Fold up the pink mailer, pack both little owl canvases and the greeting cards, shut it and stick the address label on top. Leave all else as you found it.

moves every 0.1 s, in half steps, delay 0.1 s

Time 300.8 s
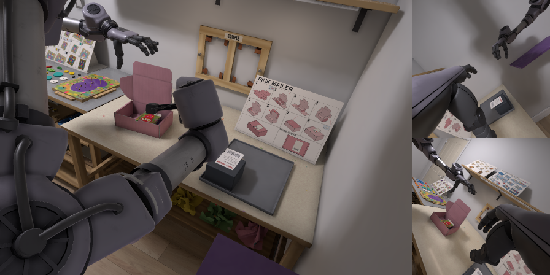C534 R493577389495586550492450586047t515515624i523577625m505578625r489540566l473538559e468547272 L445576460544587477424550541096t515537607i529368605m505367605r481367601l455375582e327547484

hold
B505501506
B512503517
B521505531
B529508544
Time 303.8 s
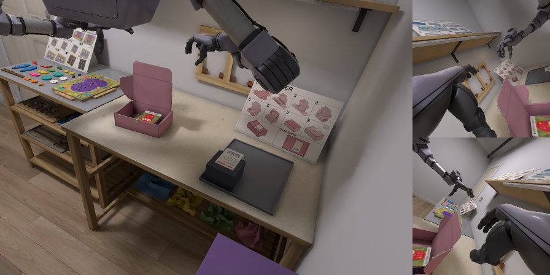C534 R493577504464586536439450562047t515515624i523577625m505578625r489540566l473538559e548547397 L405587536560580497422557475096t515537607i529368605m505367605r481367601l455375582e315560468

L460568547472498480500
L460570545472498480500
L465574540470498478500
L476578529472498478500
L486586518472498480500
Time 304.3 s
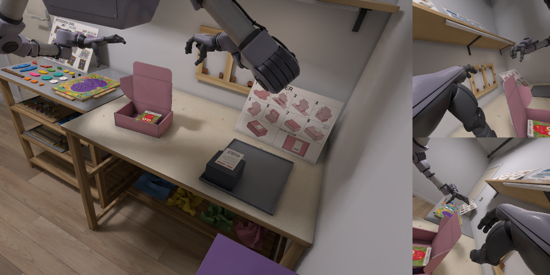C534 R493577504464586536439450562047t515515624i523577625m505578625r489540566l473538559e548547397 L395604547575563480435564458096t515537607i529368605m505367605r481367601l455375582e332574475

L491588511472500480500
L495584505474500483500
L500576504478500485500
L500562500481500490500
L500546500485500492500
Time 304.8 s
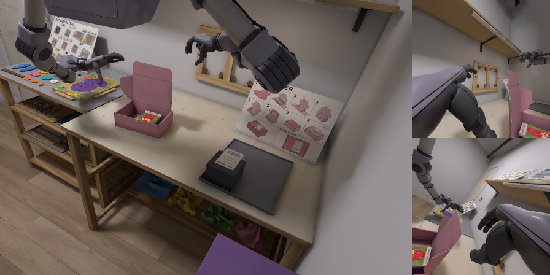C534 R493577503465586536439450562047t515515624i523577625m505578625r489540566l473538559e548547397 L394625548585542469448564443096t515537607i529368605m505367605r481367601l455375582e350581488

L500526500493500495500
L500510502498500500500
hold
L498500500
hold
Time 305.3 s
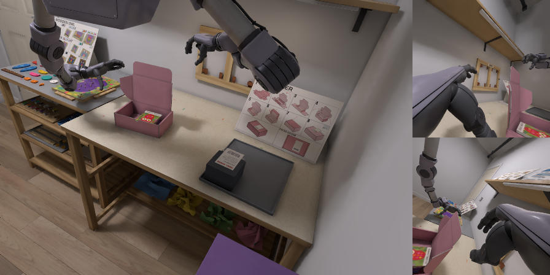C534 R493577504464586536439450562047t515515624i523577625m505578625r489540566l473538559e548547397 L394629548586538467450562440096t515537607i529368605m505367605r481367601l455375582e352581492

hold
hold
L498500498
hold
hold
hold
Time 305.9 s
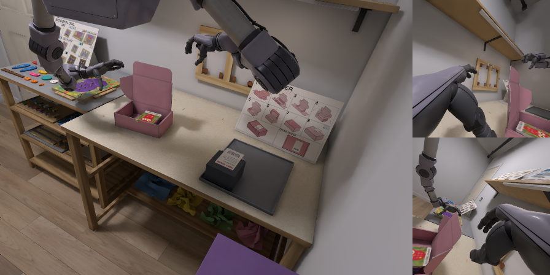C534 R493577504464586536439450562047t515515624i523577625m505578625r489540566l473538559e548547397 L394629548586538467450562440096t515537607i529368605m505367605r481367601l455375582e352581492

R493516489502496502500t500502500i500498500m500499500
R485534474502492502500t500506500i500495500m500495500
R475552461503490504500t500509500m500492500
R472562452503486506500t500505500i500495500m500495500
R466568447503484506500t500504500i500495500m500495500
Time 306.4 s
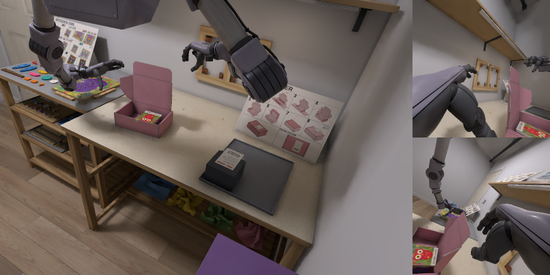C534 R489586496459584535437446556034t515523624i523572625m505571625r489540566l473538559e537555390 L394629548586538467450562440096t515537607i529368605m505367605r481367601l455375582e352581492

R467574445503482506500t500503500i500495500m500496500
R468578450503482506500t501509498i500497499m500496499
R473582456505482507500t500501500i500499500m500499500
R482588469505482507500t500504499i500498500m500498500
R490596481503482506500t501512497i499493499m500494498r500500498l500500498
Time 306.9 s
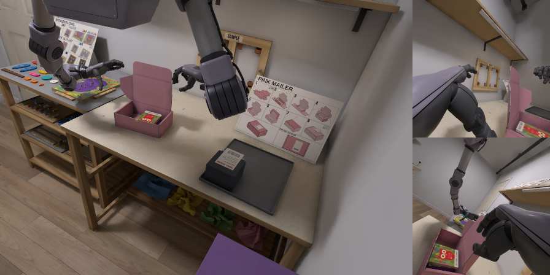C534 R481610483448579531432439541022t515529624i522566625m505566625r489540566l473538559e515566386 L394629548586538467449562440096t515537607i529368605m505367605r481367601l455375582e352581492

R497598492503482506500t500501500i500499500m500499500r500500501l500500501
R500596498503482506500t500495501i500502500m500503501r500500501l500500501
R502588502501484506500i500504501
R504582502501486504500
R502566500502488502500
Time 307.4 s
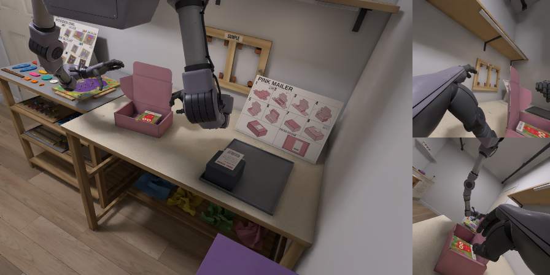C534 R480633483439575526431433529025t515527624i522567625m505567625r489540566l473538560e505578400 L394629548586538467450562440096t515537607i529368605m505367605r481367601l455375582e352581492

R502548500502490502500
R502526502
R500510500
hold
L500500500
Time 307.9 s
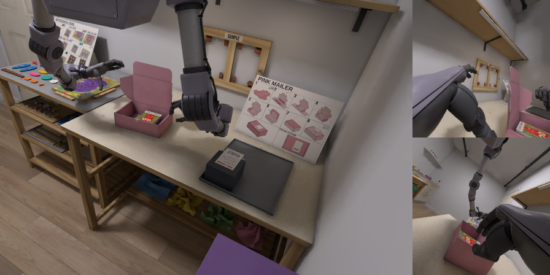C534 R480638483437574524431433527025t515527624i522567625m505568625r489540566l473538560e504581405 L394629548586538467450562440096t515537607i529368605m505367605r481367601l455375582e352581492

hold
hold
R502500500
hold
R502500500
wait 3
Lt500498502i500503504m500501502r500501501
Lt500491508i499511511m500507508r502520510l501506507
Lt500484511i498517514m500517514r506567506l508537523
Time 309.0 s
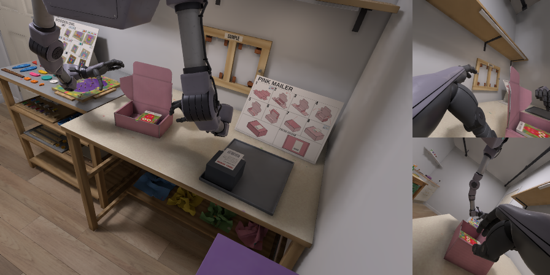C534 R481638483437574524431433527025t515527624i522567625m505568625r489540566l473538560e504581405 L394629548586538467450562440096t515534610i529371610m505369608r482373605l455377584e352581492

Lt500479512i498522514m500519514r507585475l516574509
Lt500484509i498514508m500519512r505563455l515576469
Lt500490505i499510505r502525466l509545457
Lr500505484
Lr500501494
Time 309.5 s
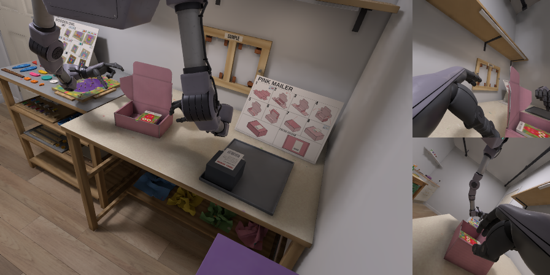C534 R481638483437574524431433527025t515527624i522567625m505568625r489540566l473538560e504581405 L394629548586538467450562440096t515513623i526393624m505392625r489460571l473463566e352581492

Lt500498500i499505501m500503500l500500496
R494506501 L504500500t500495501i499508501m500506500l500499497
R485512504 L508500499t500492501i499510500m500509500
R479520507500502500500 L516500498t500491501i499510500m500510500
R475524509 L525500497t500490500i499509500m500510500
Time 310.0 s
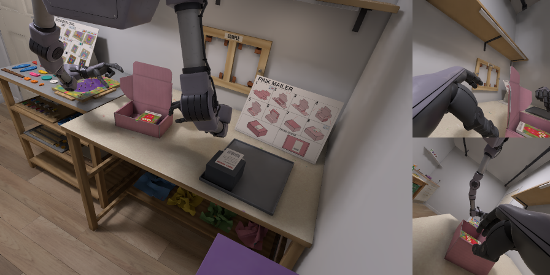C534 R478640484438574525431433527026t515527624i522567625m505568625r489540566l473538560e502582406 L395629548586538467449562440084t515504624i525406625m505403625r489460566l473462560e353581491

R471528508 L535500496t500490500m500510500
R471528508 L539500495500502500500t500495500i499505500m500505500
R475530507 L543500493t500494500i500504500m500505500
R481530506 L543500491i500502500m500502500
R487526504 L541500491t500484499i500507500m500507499r500499498l500500498
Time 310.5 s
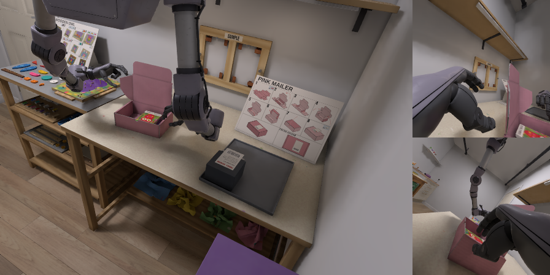C534 R472647485438574525431433528026t515527624i522567625m505568625r489540566l473538560e496584411 L405629547586538466449562441065t516494624i524414625m505413625r489460566l473462560e357583488

R492520503500502500500 L539498491t499498500i500501500m500502500r500500499l500500499
R496514501 L537500493
R498510500 L529500492r500500501l500500501
R500510500 L521500495
R500514500 L515500494
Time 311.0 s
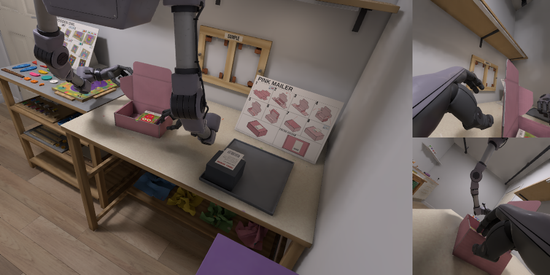C534 R470651486438574526432433528026t515527624i522567625m505568625r489540566l473538560e495585414 L414629544586538466449562441060t515490624i524416625m505415625r489460566l473462559e360585484

Rm500498500 L511500491
Rm500496500 L508500485
Rm500494500 L501500476
Ri500498499 L496502465
Ri500497499m500493499 L499502462
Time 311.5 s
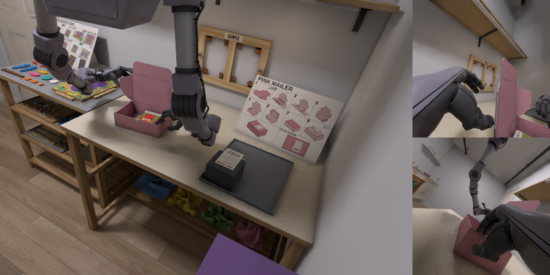C534 R470652486437573526432432528028t515527624i522569626m505571626r489540566l473538560e495585414 L416629540586538466449562441060t514490624i524416625m505415625r489460566l473462560e360585479

Rm500492499 L505500460t501501500
Rm500492499 L513500463
Rm500491499 L518500466
Ri500497500m500491499 L524500473
Rm500490499 L525500479t502501500
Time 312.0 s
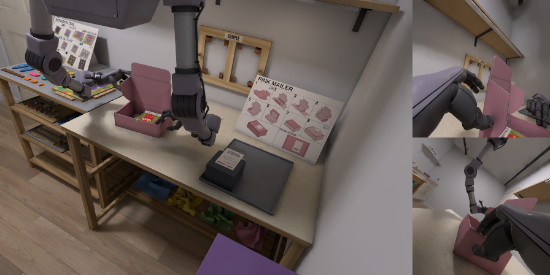C534 R470652486437573526432432527027t515527624i522568625m505570626r489540566l473538560e495585414 L419629531586539466449562441060t514491624i524416625m505415625r489460566l473462560e360586469

L517500490
Rm500490498
Rm500489498
hold
Rm500489497 L502500498t501498500i500502500m500502500
Rm500488497 L511502495t500494500i500505500m500505500
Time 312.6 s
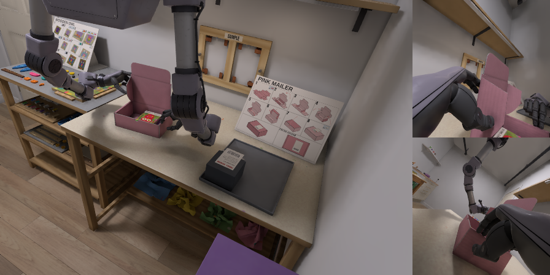C534 R470651486437573526432431527027t515527624i522567625m505569626r489540566l473538560e495585414 L422629529586538466449562441061t515492624i524416625m505416625r489460566l473462560e361586468

R498512500497500496500i500499500 L521502493
Rm500488497 L525502491t500495500i500505500m500505500
L523504493t501500500i500499500m500505500
L521506497i500499500m500505500
Ri500500499m500487496 L520504501t500501500m500505500
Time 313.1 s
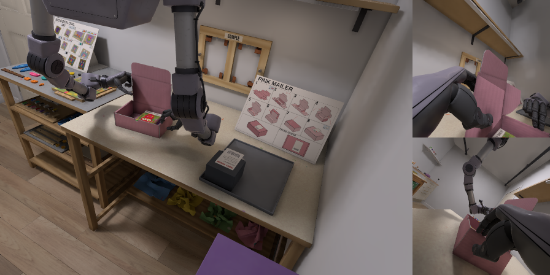C534 R470651486437573526432432527026t515527624i522567626m505569626r489540566l473538560e495585414 L427630527586538466449562441052t515488624i524420625m505423625r489460566l473462560e364587467

L518504502m500505500
Rm500486496 L514504504m500505500
L511504505m500505500
R500512500i500500501m500486496 L509504505m500505500
Ri500501501 L507504505m500505500
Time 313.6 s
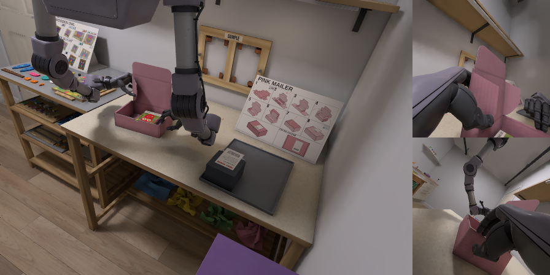C534 R470651486437573526432432527026t515527624i522567625m505569626r489540566l473538560e495585414 L430631528586538466449562441049t515490624i524419625m505432625r489460566l473462560e367587468

L505504505m500505500
Rm500485495 Lm500505500
L502504500m500505500
L502504500m500505500
L502504500m500505500
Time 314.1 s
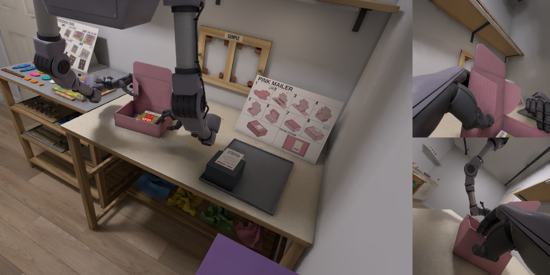C534 R470651486437573526432432527026t515527624i522567625m505569625r489540566l473538560e495585414 L431632529586538466449562441045t515489624i524419625m505440625r489460566l473462560e368588470

Rm500484495 L500504500m500505500
L498504498t500492500i500503500m500503499
Ri500501500 L496504498t501477497i499510499m500508495r500500498l500500498
L497504496t502465492i499516497m500514492r500500497
L497504496t501476494i499511498m500512493r500500497l500500497
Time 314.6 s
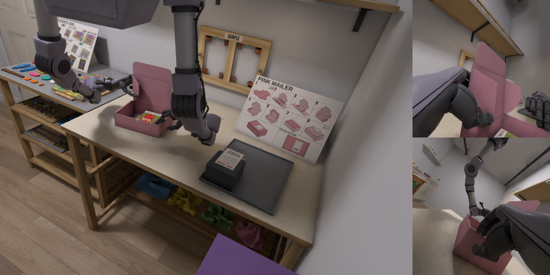C534 R470651486437573526432432527026t515527624i522567625m505569625r489540566l473538560e495585414 L431633528586538466449562441027t516477623i523426625m505444624r489460565l473462558e368588470

Rm500483495 Lt499493499i500506499m500512496r500500497
L496502498i500503500m500512496r500500497l500500498
L498502498t498496499i500505499m500514495r500500497l500500498
Lt499491498i500506499r500500497l500500498
Rm500483495 Lt499487496i500506499m500513493r500499497l500499498
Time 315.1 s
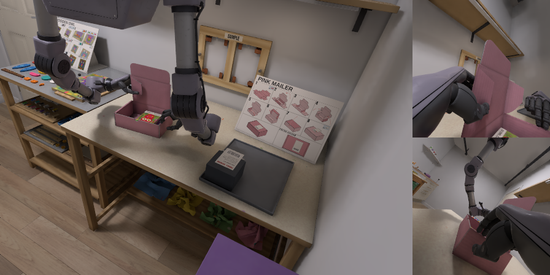C534 R470651486437573526432432527027t515527624i522568625m505568625r489540566l473538560e495585414 L430633528586538466449563441008t517467622i522436623m505451624r489460560l473462555e368587470

Rt500497500i500502500m500485495 Lt499481493i499507498m500516490r500499497l500499498
R508502497t500494500i501506500m500490496 Lt499480492i499508498m500517489l500499498
R521492497496502498500t500491500i501509500m500494497 Lt499475490i499513497m500522488r500499498l500499498
R540474499492504503500t500489500i501510500m500500498 Li499513496
R556456507489508511500t500489500i501510500m500519503 Lr500499499l500499499
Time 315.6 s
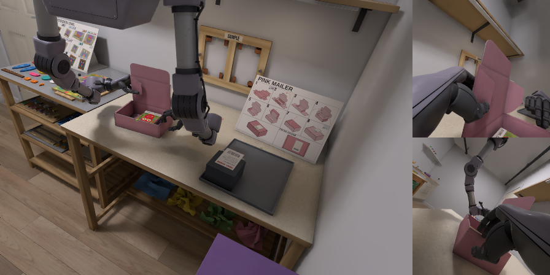C534 R473650486437574525432432528034t515519624i523575625m505561622r489540566l473538560e498584413 L430633528586538467450563441005t518466622i522440624m505452625r488458556l472461552e368588469

R570448517484512518500t500492500i501507500m500520503 Lt499474489m500521486r500499500
R573448525481514524500t500495500m500515501
R563456532479514526500i500502500m500507500
R544468534478516528500
R526478535478516528500 Lt497474488i499510496
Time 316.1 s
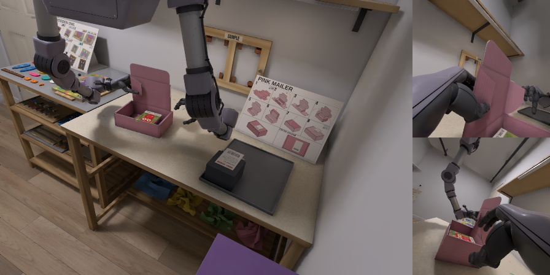C534 R490636493426563521452427549060t515509624i524584625m505584625r489540566l473538560e507583416 L430633528586538467450563441004t518466623i522441623m505453625r488457556l472460551e367587469

R516484536479516526500
R509486537479516526500
R507488537479514526500
R510488535479516526500
R507486537479516526500
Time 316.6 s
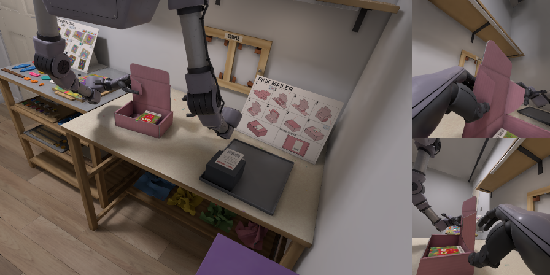C534 R493632503415548521478431568061t515509624i524584625m505584625r489540566l473538560e507585423 L430633528586538467450563440004t518466623i522441623m505453625r488457556l472460551e368587469

R491488537479514524500
R475490541481512522500 Lt496474489
R457494535490508513500
R442498527
R437500518500502500500
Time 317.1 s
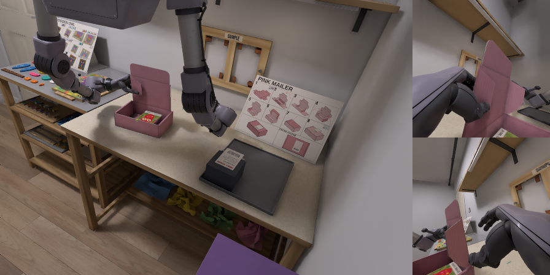C534 R486629511410538523494438578061t515509624i524584625m505584625r489540566l473538560e499587426 L430633528586538467450563440004t518466623i522441623m505453625r488457556l472460551e368587469

R442500511
R455500502 Lt495474489
R464502496
R470502496
R472500499
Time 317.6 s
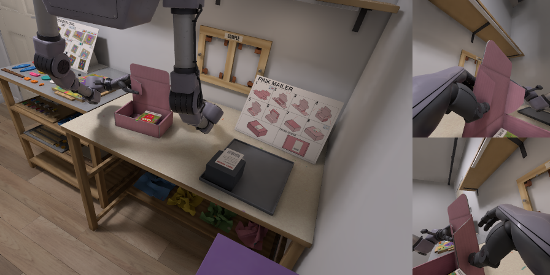C534 R473629513411538524494438578060t515509624i524584625m505584625r489540566l473538560e491587424 L430633528586538467450563440004t518466623i522441623m505453625r488457556l472460551e368587469

R484500500
R494500499
Lt494475489m500521485
hold
R498502500t500503500i500498500m500498500
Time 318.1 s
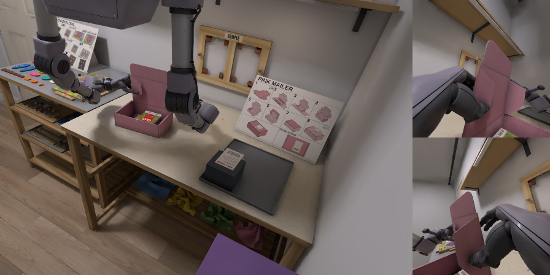C534 R470629513411538523494438578061t515509624i524584625m505584625r489540566l473538560e490587424 L430633528586538467450562440004t517466623i522441623m505453625r488457556l472460551e367587469

R490502503t500507500i500495500m500495500
R479502505
R477504509i500495500m500495500
R479504509t501500500i500495500m500495500 Lt493475489
R483504510i500495500m500495500
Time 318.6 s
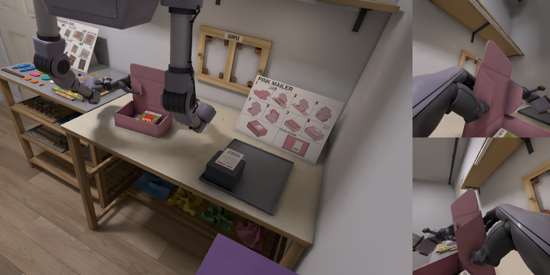C534 R466630515411538523494438578049t515514624i523578625m505577625r489540566l473538560e487588425 L430633528586538467450562440004t517467623i522441623m505453625r488457556l472460551e367587469

R485504510t500498500i500495500m500495500
R488504513i500495500m500495500
R491504511i500495500m500495500
R493504511i500495500m500495500
R495504509i500495500m500495500
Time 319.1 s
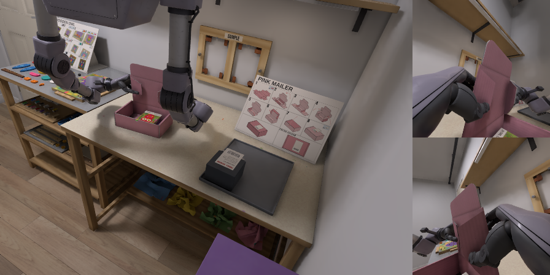C534 R463631517411538523494438578043t515511624i522569625m505569625r489540566l473538560e485588428 L430633528586538467450562440005t517466623i522441623m505453625r488457556l472460551e367587469

R497504508i500495500m500495500 Lt492475489
R499504506i500495500m500495500
R500504504i500495500m500495500
R500504502i499495500m500495500
R500504500i499495500m500495500
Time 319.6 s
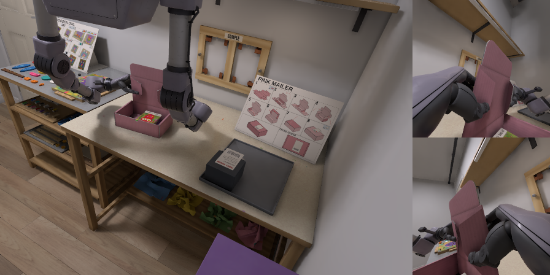C534 R463632518411538523494438578036t516510624i522562625m505561625r489540566l473538560e485588430 L430633528586538467450562440005t517466623i522441623m505453625r488457556l472460551e367587469

R500504500i499494500m500495500
R500504498i499494500m500495500 Lt491475489
R500504498i500499499m500495500
R500504496i500500499m500495500
R501506494t499506500i500496499m500499500 L502504498500502500500
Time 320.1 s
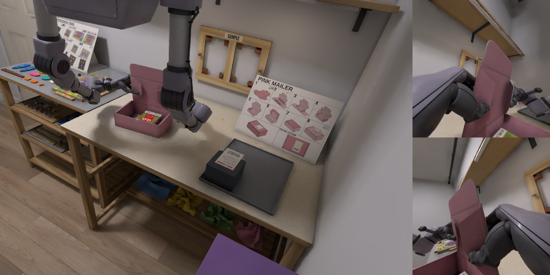C534 R463633518411538524494438578031t516511624i521559626m505554625r489540566l473538560e485588430 L430633528586538467450562440005t517467623i522441623m505453625r488457556l472460551e367587469

R501506494t500519498i499488497m500495497r500500498l500500499
R501504494t501531494i498480493m500490493r500500497l500500497
Rt502537490i498475489m500486491r500500497
Rt502526491m500491494r500500497l500500497
Rt502526491i498476490m500492498r500500497l500500498
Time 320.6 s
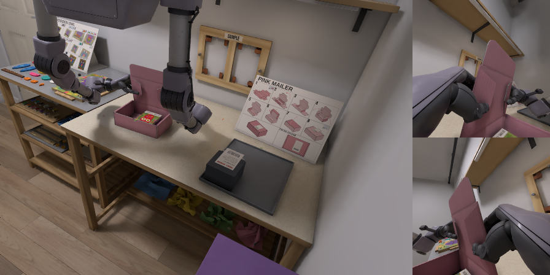C534 R463634517411538524494438578005t517528623i521552625m505543619r489540562l473538556e485588430 L430633528586538466450562440004t516467623i522441623m505453626r488457556l472460551e368588469

R500500500t502527490i498475489m500491497r500500497l500500498 Lm500522484
R500500500t501521493i499483493m500493497 Lt494482493i500507497m500517488
R498498502t500508498i500495497m500499498r500500501l500500501 L502500502t497493498i500502499m500506497
R498496502t500501500i500504501m500502499r500500502 L504498502t500501500i500499500m500499500
R498494502t500501499i500503500m500503499 L502496502
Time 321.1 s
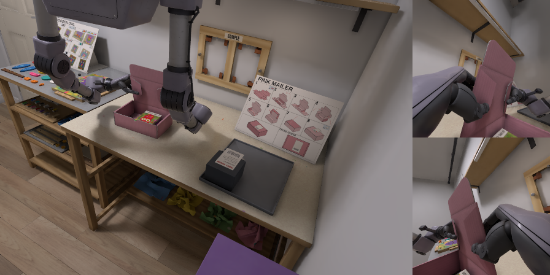C534 R463633517411538524494438578007t517525624i521553626m505542619r489540561l473538556e485588430 L430633528586538466449562440007t517468623i522440623m505452626r488457556l472460551e368588469

R500494498t500501499i500502499m500503500 L500496498t499500500i500499500m500499500
R501494494t500500499i500502499m500503500 L497496496t499500500i500499500m500499500
R503496488t499499499i500503499m500504500 L493496493t499502500i500497500m500497500
R506496487t499495500i501509500m500512503r500500501l500500501 L489496493t498507500i501491501m500491499r500501503l500501502
R508496487t498490501i501515499m500520505r500500503l500500502 L485496492t498511500i501485501m500483500r500501505l501502505
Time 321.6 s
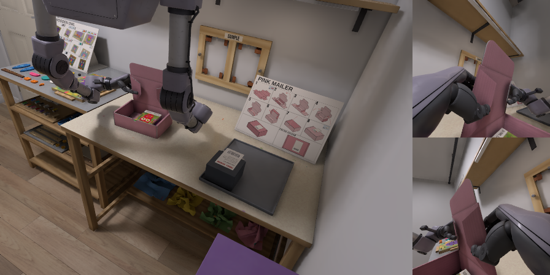C534 R464632516411538524494438578018t517522623i522560625m505549619r489540562l473538556e485588427 L429632527586538466449562441016t517472624i522435624m505447626r488457557l472460552e366587468

R510496487t498486501i502519499m500524505r500500503l500500502 L482496496t498514500i502480501m500478498r500501505l501502506
R514496488t498484500i502523498m500522503r500500503l500500502 L480496498t498516500i502479500m500478499r500501505l500501505
R516498488t498483499i502522498m500517502 L480496499t499517500i502482500m500485500r500501505l500500503
R520498488t499487500i501513500m500514501l500500501 L480498501t500512500i501492500m500489501r500501504l500500502
R521496493t501493500i500504501m500512500 L479496507i500496501m500491501
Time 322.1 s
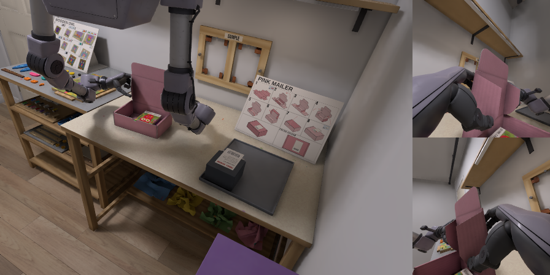C534 R467631512411538523494438578074t514498623i525591623m505581625r489540566l473538559e488587424 L424631526586538466449562441068t514496624i525406625m505418625r489459565l473462559e363587467

R521494495t501498501i500500502m500509500 L479496509t501504500i500496500m500491500r500501501
R520496499t501501501 L480496514t501502501i500497501
R522496499t500503500i500499501 L482496514t500500501i500499500
R536496499t500503500m500501500 L471496519t500498500i500502500
R551496492t500503500 L455496525t500498500i500503500
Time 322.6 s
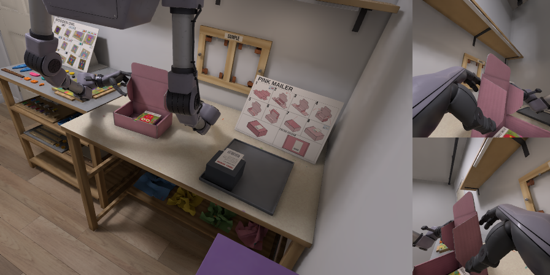C534 R474630512411538524494438578077t515498624i525591625m505590625r489540566l473538559e492587424 L418630530586538466449562441076t515498625i525404625m505410625r489460566l473462559e359586470

R566496484t500502500 L438496529i500503500
R569496482t500503500 L434496528i500503500
R546498488t500503500 L456498517i500503500
R517500496
hold
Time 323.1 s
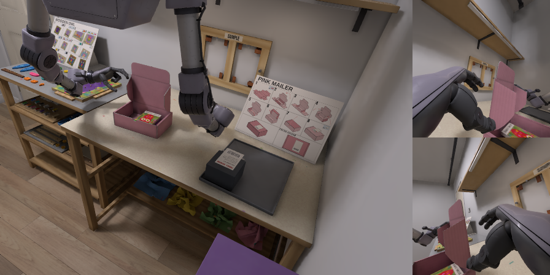C534 R487629509411538524494438578073t515502624i524590625m505590625r489540566l473538559e501586423 L406629535586538466449562441073t515497624i525409625m505410625r489460566l473462559e353584475

Rt500501500 Li500501500
hold
hold
hold
R498500500
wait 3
R495492493499500492500t500497500i500503500m500504500 L501500492506504503500t500497500i500503500m500504500
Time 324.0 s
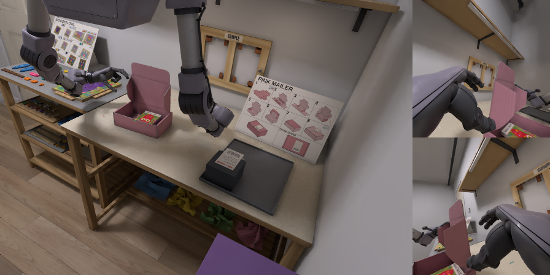C534 R486629509411538524494438578073t515503624i524590625m505590625r489540566l473538559e500586423 L406629535586538466449562441073t515497624i525409625m505410625r489460566l473462559e353584475

R490484487500500482500t500493500i501507500m500507500 L502500482513506508500t500493500i499507500m500507500
R485478478501502474500t500490500i501510500m500510500 L504500470521510511500t500490500i499509500m500510500
R481474473502502468500t500490499m500510500 L503498462525512513500t500489500i499510500m500510500
R477468471502502464500t500492499i500505500m500509500 L503496460526512515500t500489500i499511500m500511500
R476466469503502462500i500505499 L505498458528512516500t500490500i499511500m500511500
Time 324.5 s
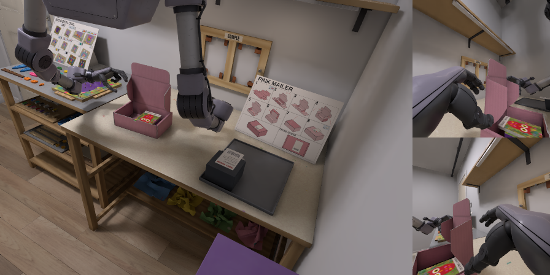C534 R483625504421556524481440578096t515491624i526601625m505603626r489540566l473538559e500582407 L407629528580551467439566455049t515486625i523421625m505421625r489460566l473462559e349583469

R476466469503504462500 L505498458530514516500t500490500i499511500m500511500
R477468471503504462500 L505498458530514516500t500490500i500505500m500505500
R475468471503502462500 L503498456530514516500t500497500i499505500m500505500
R473468470503502462500 L503498456529514514500t500496500
R471466470503502460500 L505498458529514514500t500493498i500505499m500504499r500500499
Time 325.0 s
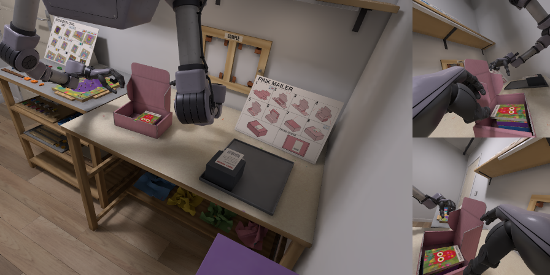C534 R478617496446579528463448577096t515488623i526606624m505606625r489540566l473538559e500574390 L408630518567570474426564481025t515473625i522433626m505434625r489460566l473462559e343580459

R465466475503502462500 L505498458528514516500t500499500i500501500m500501500r500499500
R448464496501500472500 L505498458528512516500t500501500r500500501
R431462518502500480500 L507500457530512516500t500502501r500500501
R434468530501500490500 L526508455527512513500
R448476528 L550516454521508509500
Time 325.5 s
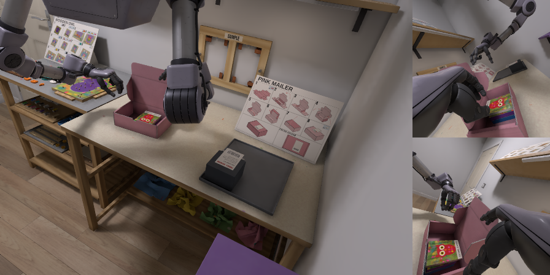C534 R464608496470591530451458577096t515488623i526606624m505606625r489540566l473538559e486573386 L410631506552585489415553509021t515471625i522435626m505436625r489460566l473462559e340576448

R474486517 L576526459
L585534466502498498500
L582542472500498496500
L568548472499498496500
L541554477
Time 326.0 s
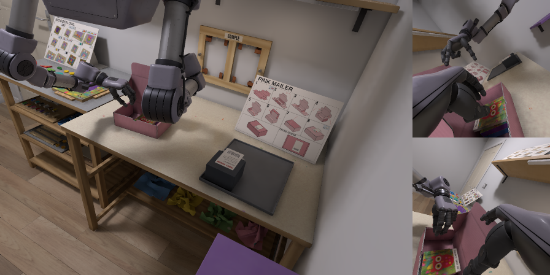C534 R461606498470591530451458577096t515488623i526606624m505606625r489540566l473538559e480574388 L429639498552585493416552511021t515471625i522435626m505436625r489460566l473462559e359581440

R500502500500500500500 L518556482
L501544490
L497530494
L498514498
hold
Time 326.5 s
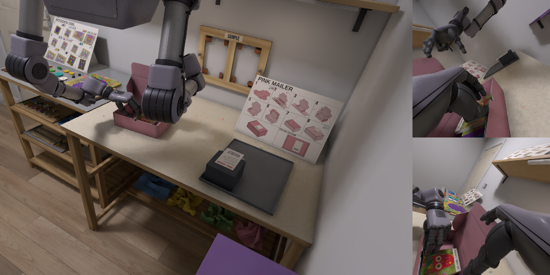C534 R461606498470591530451458577096t515488623i526606624m505606625r489540566l473538559e480574388 L432650494553585493416553511020t515471625i522435626m505436625r489460566l473462559e364583441

hold
L500502498
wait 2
Rt502501501i500501500 Lt501501500
Rt526517503i501510496m500506499r500499504l500500501
Rt553547493i502520490m500517496r500504527l500500511
